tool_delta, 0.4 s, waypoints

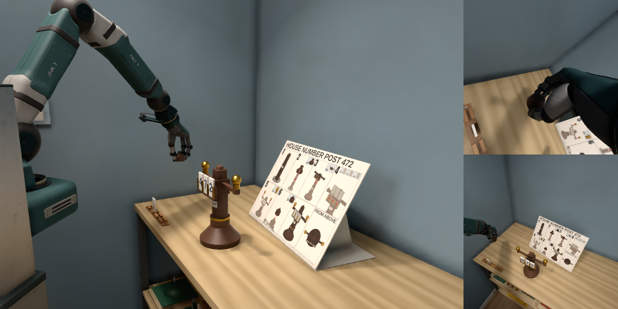R -192 252 1247, -1 100 -2, 55 2 84, 32, tips 15 22 124, 24 68 125, 6 69 125. Base. Camera 1278, 0 19 98, 100 0 0

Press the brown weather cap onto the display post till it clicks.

R415474419502501518485t502525493i498488497m500487495 B500500500
